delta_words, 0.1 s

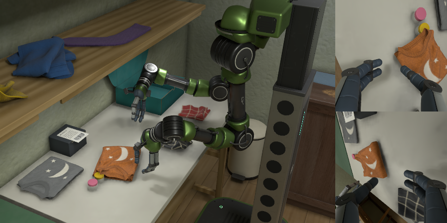R -115 932 1578, -15 80 -57, 23 59 77, 56, tips 0 -37 146, 12 36 147, -12 36 147. L -71 957 1263, -30 96 -2, -66 -19 73, 39, tips 0 29 146, 12 -28 147, -12 -28 147. Base. Camera 1040, 1 49 87, 100 -3 0

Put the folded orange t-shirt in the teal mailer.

R left 29 down 24 near 37 tipnear 5 ccw 7 tipleft 2 open 2t500500500i500501500m500501500 L right 0t500499500i500501500m500501500 B500500500
